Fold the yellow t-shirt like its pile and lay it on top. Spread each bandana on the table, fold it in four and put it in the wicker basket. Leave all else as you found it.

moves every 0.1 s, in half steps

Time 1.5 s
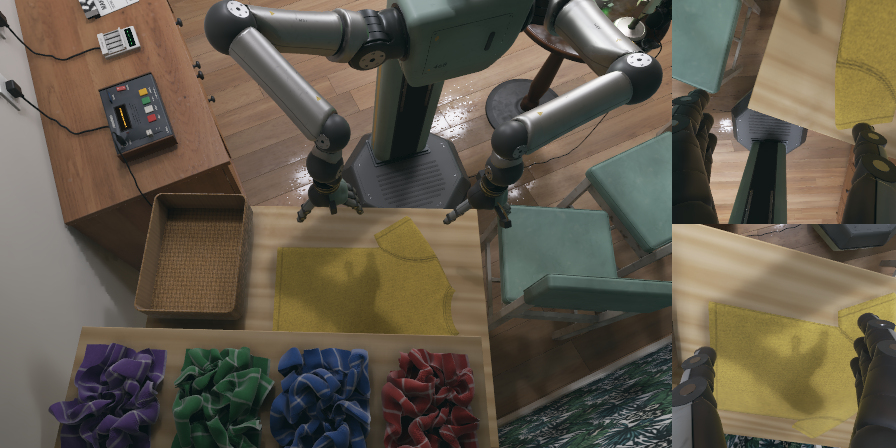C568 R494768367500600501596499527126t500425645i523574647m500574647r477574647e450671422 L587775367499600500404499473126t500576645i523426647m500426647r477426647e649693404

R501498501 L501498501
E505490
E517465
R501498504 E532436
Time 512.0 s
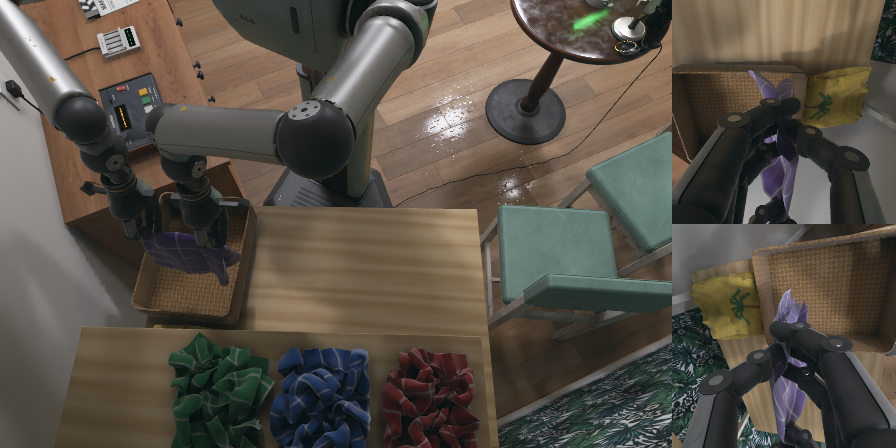C568 R397733341497597476513524596001t500492643i523497645m500511647r477501645e356638413 L432731336497597476488476404000t500509644i523505644m500492647r477500645e496628331

hold
hold
hold
hold
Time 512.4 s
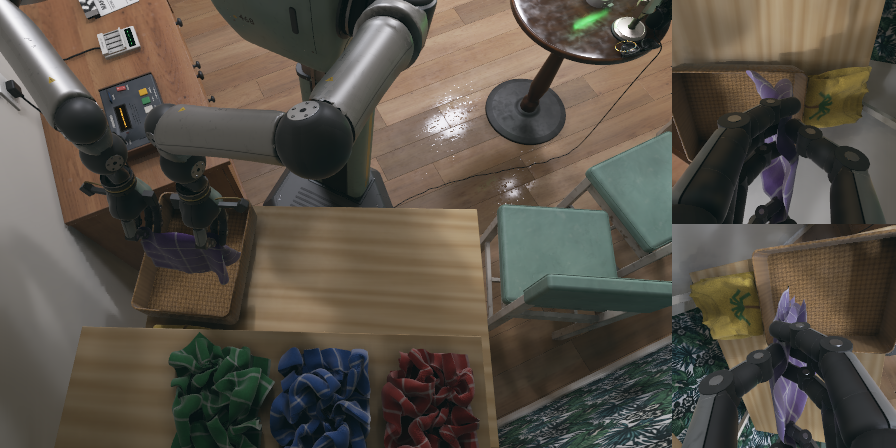C568 R397733341497597476513524596001t500492643i523497645m500511647r477501645e356638413 L432731336497597476488476404000t500509644i523505644m500492647r477500645e496628331

hold
hold
hold
hold
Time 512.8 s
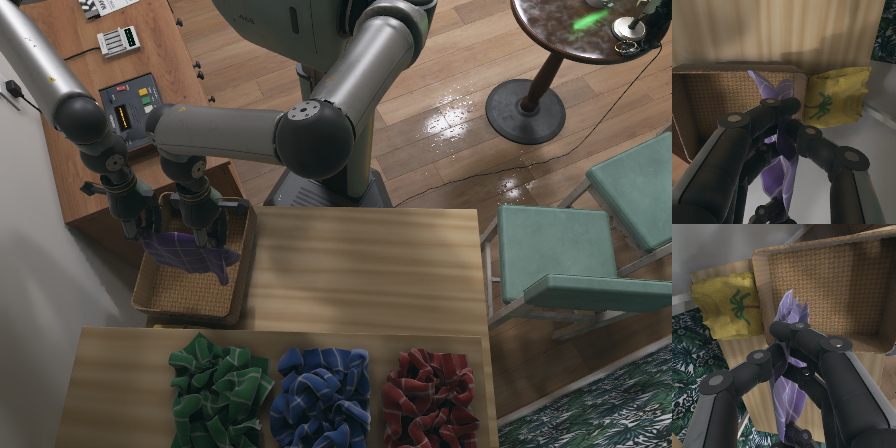C568 R397733341497597476513524596001t500492643i523497645m500511647r477501645e356638413 L432731336497597476488476404000t500509644i523505644m500492647r477500645e496628331

hold
hold
hold
hold
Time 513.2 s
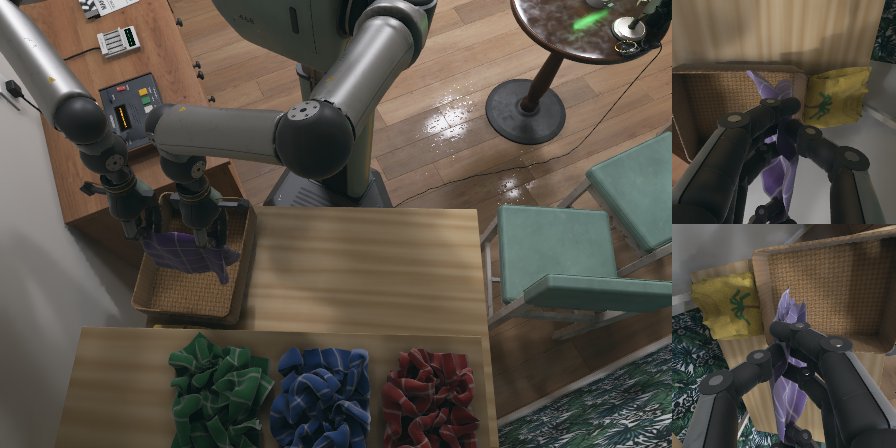C568 R397733341497597476513524596001t500492643i523497645m500511647r477501645e356638413 L432731336497597476488476404000t500509644i523505644m500492647r477500645e496628331

hold
hold
hold
hold
R499498498 L499498498
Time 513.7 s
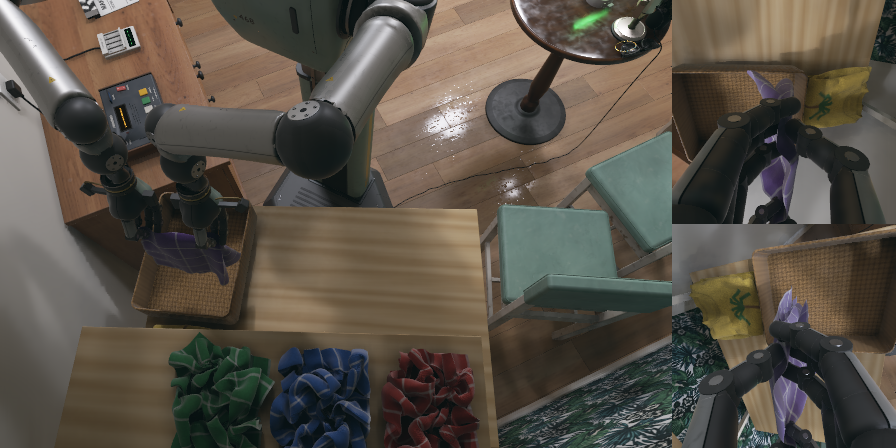C568 R397733341497597476513524596001t500492643i523497645m500511647r477501645e356638413 L432731336497597476488476404000t500509644i523505644m500492647r477500645e496628331

R495498496 L495498496
R492500493 L492500493
R491500491 L491500491
R490498490 L490500490
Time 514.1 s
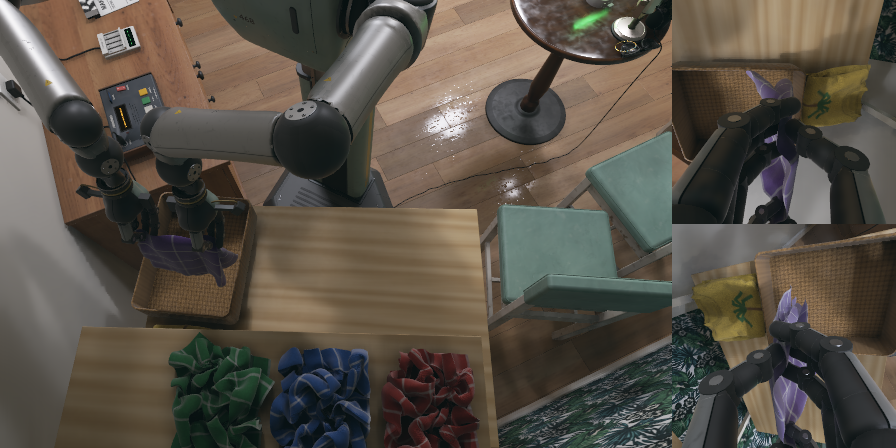C568 R395733339497597476513524596001t500492643i523497645m500511647r477501645e356639413 L430731334497597476488476404000t500509644i523505644m500492647r477500645e494629331

R486498487502500499500 L489500488502500499500
R486500487 L486500487
R485502485 L484500483
R483502482501498502500 L483502484501498502500
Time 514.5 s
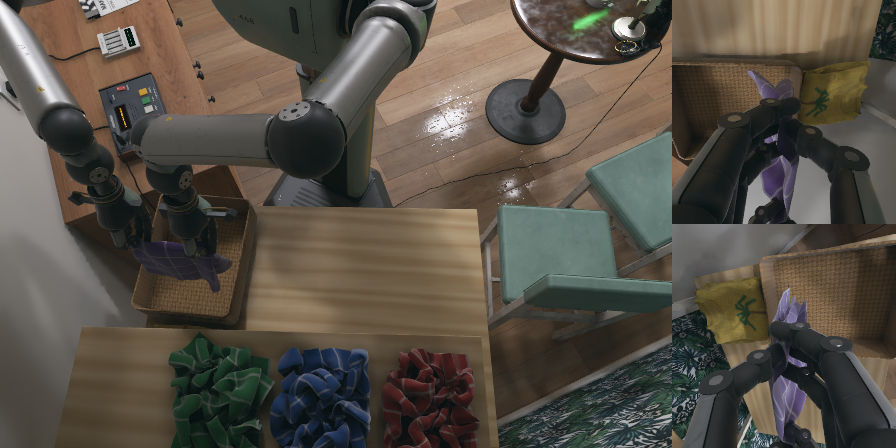C568 R391733336497597477513523596001t500492643i523497645m500511647r477501645e357639412 L426732331498597477487477404000t500509644i523505644m500492647r477500645e492630332

R483502482 L483504484
R483504482 L483506482
R483506482502500499500 L485508481502500499500
R486508482 L486508482
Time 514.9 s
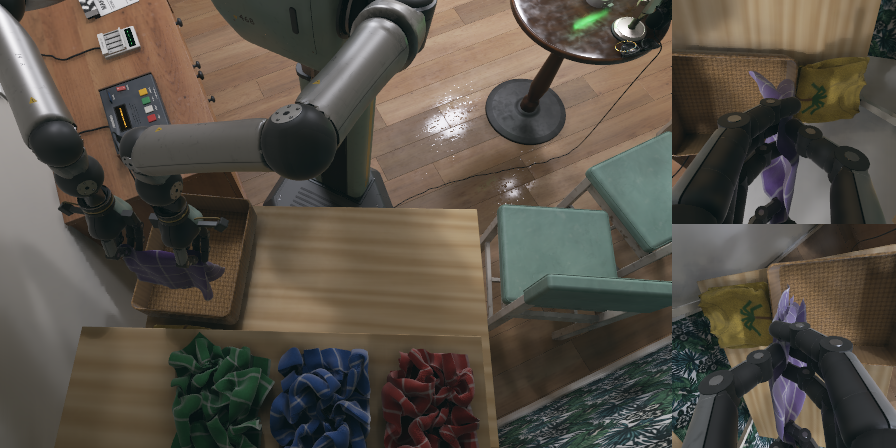C568 R387735331497598478512522597001t500492643i523497645m500511647r477501645e358640410 L422733327498598478488478403000t500509644i523505644m500492647r477500645e490632333

R488510482 L489510483503500501500
R491512482 L493514483
R495516482503500501500 L495518482
R496522484 L496524484
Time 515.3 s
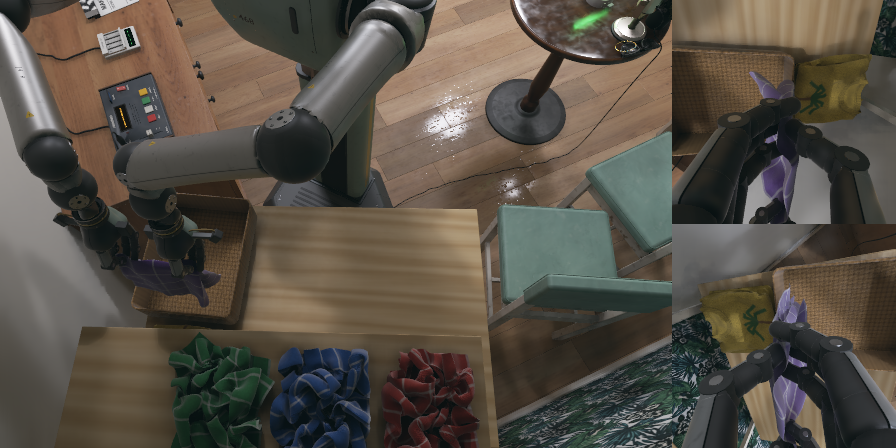C568 R384738327497598480512520597001t500492643i523497645m500511647r477501645e360642407 L420737322498598480488480403000t500509644i523505644m500492647r477500645e488635333

R496528484 L498528483503500501500
R496532484500500500500 L496534484
R496534484 L497536486
R497538486502500499500 L498538488500500500500
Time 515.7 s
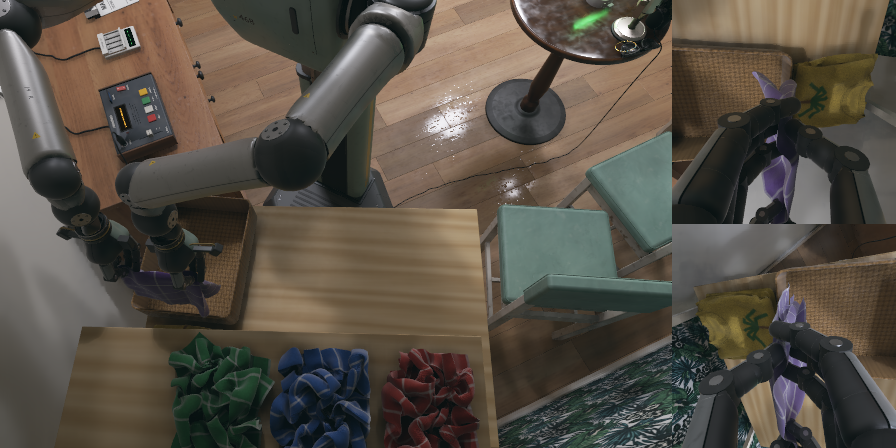C568 R383746323498598481512519597001t500492643i523497645m500511647r477501645e363647403 L418744319498598481488481402000t500509644i523505644m500492647r477500645e486640333

R497538490 L499540489
R499540494 L500540491502500499500
R499540494501500502500 L500538496e487528505
R501538497 L502538499501500502500e486522508
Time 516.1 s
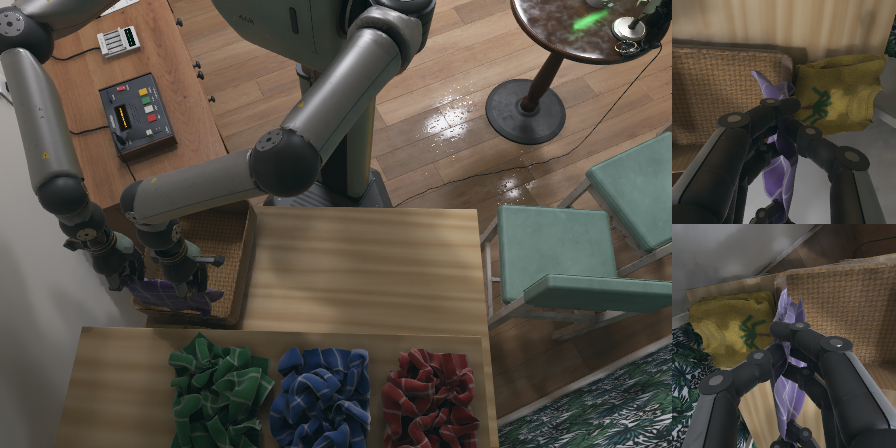C568 R382755321498598482512518598001t500492643i523497645m500511647r477501645e367652400 L417754316498598483488482402000t500509644i523505644m500492647r477500645e484647334

R502536499e516522487 L504538500e491524505
R501538502 L504536503
R501534502 L502536504
R504540507 L503540505
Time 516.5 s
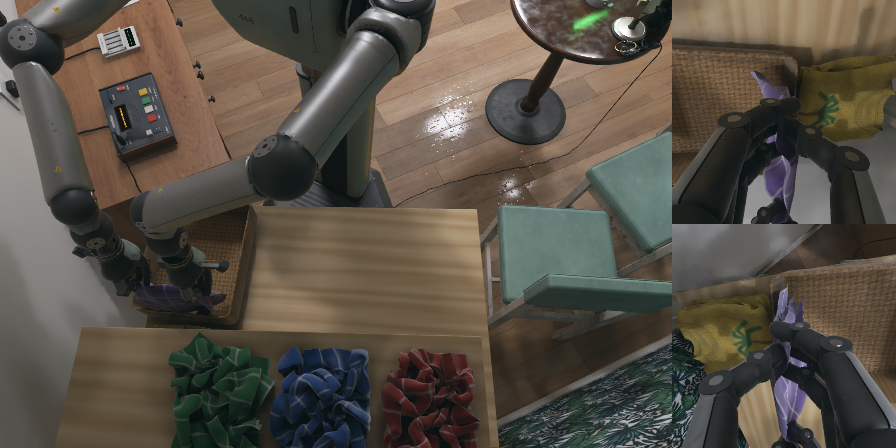C568 R382764321498598483512518598001t500492643i523497645m500511647r477501645e369657398 L418763316498598483489483402000t500509644i523505644m500492647r477500645e482652334

R501534506 L503534505
R503530510 L503528510
R503524514497500499500 L504524516498500501500
R505520527 L507520526496500500500
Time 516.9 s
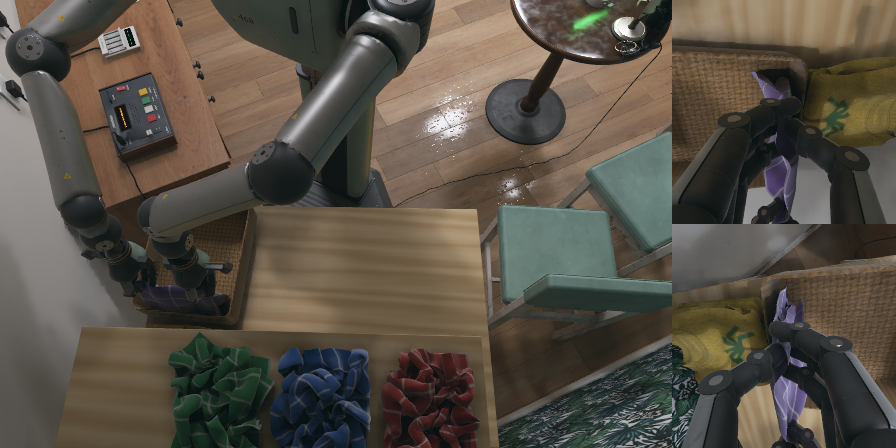C568 R382771322498598482512518598001t500492643i523497645m500511647r477501645e368661399 L418770318498598482489482402000t500509644i523505644m500492647r477500645e481657335

R506518537496500500500 L508518536
R506516540 L506516540496500502500
R506518540496500500500 L506518540496500502500
R505520536 L507520535497500499500
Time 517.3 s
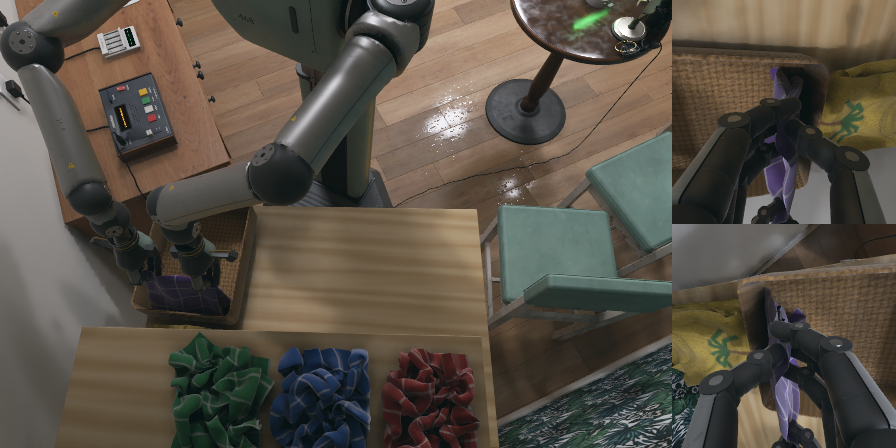C568 R383776330498598479512521597001t500492643i523497645m500511647r477501645e363663405 L419774326497598479489479403000t500509644i523505644m500492647r477500645e480659336

R506522533 L506522533
R507522530 L505522531498500501500
R504522529498500501500 L507522530498500501500
R507522530 L507522530e498534505
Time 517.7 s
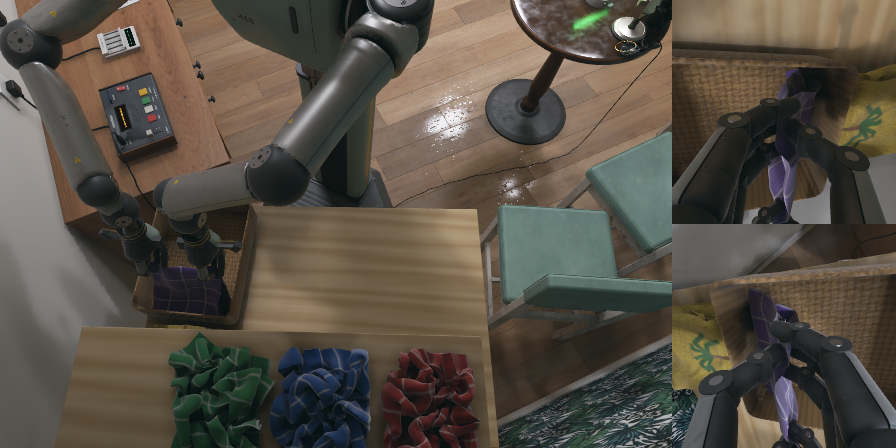C568 R384780336497598478512522597001t500492642i523497645m500511647r477501645e360666409 L419779332497598478489478403000t500509644i523505644m500492647r477500645e479663337

R505524531498500501500 L505522531498500501500e503538505
R504524529497500499500 L507524530e498530508
R506522528497500499500 L506524528498500501500e490522512
R505526531498500501500 L506524528496500500500e487520514
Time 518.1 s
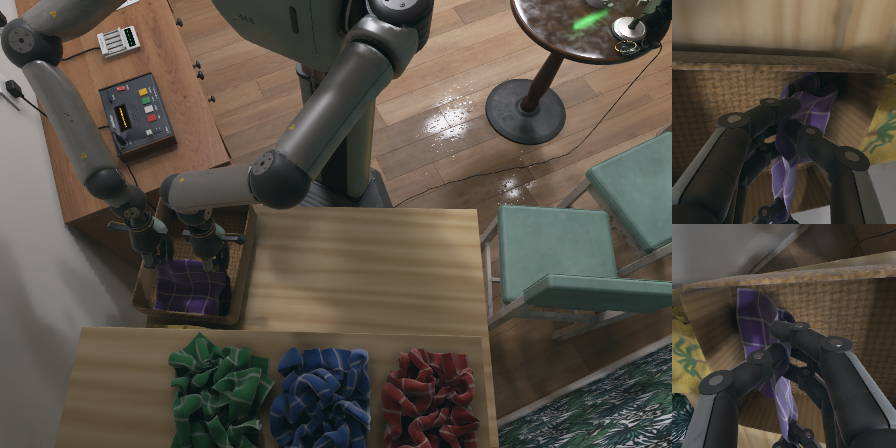C568 R385786343497597477512524596001t500492642i523497645m500511647r477501645e357669412 L420785339497597477489477403000t500509644i523505644m500492647r477500645e478669339

R504524529498500501500 L504524529
R506524528497500499500 L504524529
R506524528 L506524528498500501500
R507524530498500501500 L507524530
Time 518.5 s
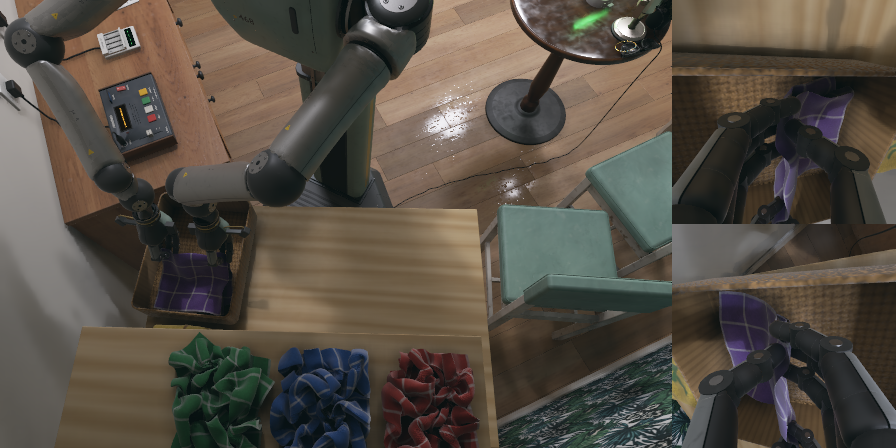C568 R385792349498597475512525596001t500492642i523497645m500511647r477501645e355673416 L421790345497597476489475404000t500509644i523505644m500492647r477500645e476674342

R504522529496500502500e498510508 L506524528498500501500
R504524529 L506524528498500501500e497532515
R506524528 L504522529e502536512
R506524528 L506522528498500501500e500532513
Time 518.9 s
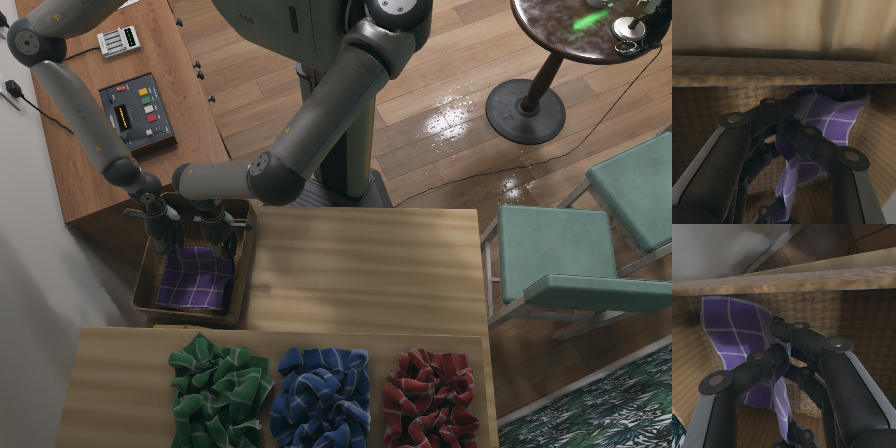C568 R386798356497596474511526596001t500492642i523497645m500511647r477501645e355675419 L422796351497597474489474404000t500509644i523505644m500492647r477500645e476680345

R505522527498500501500 L506522528e497528515
R505520527 L505520527e501532515
R504520525 L504520525498500501500e508538514
R505518522 L505518522
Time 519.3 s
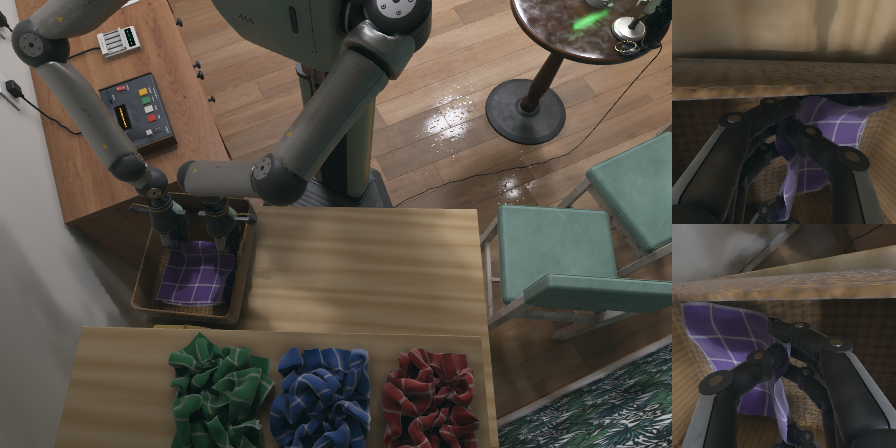C568 R387803361496596473511527596001t500492642i523497645m500511647r477501645e354678421 L422801357497596473489473404000t500509644i523505644m500492647r477500645e476687348

R504516520497500499500e495522521 L507516521
R503512519e495524525 L505514518
R505512518e499522519 L503512519
R504510516 L504510516
